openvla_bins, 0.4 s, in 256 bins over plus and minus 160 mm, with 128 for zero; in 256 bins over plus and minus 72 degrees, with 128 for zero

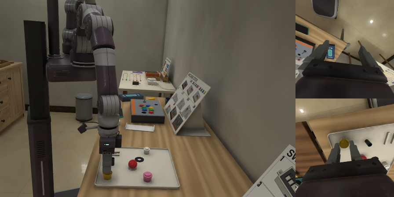R -141 235 827, -7 96 28, -9 -29 95, 32. L -368 -305 1678, -7 96 28, -41 -29 87, 94. Base. Camera 1380, 7 -96 -28

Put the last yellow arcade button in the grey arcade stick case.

129 136 129 128 128 128 87 128 128 128 128 128 128 255 128 128 128
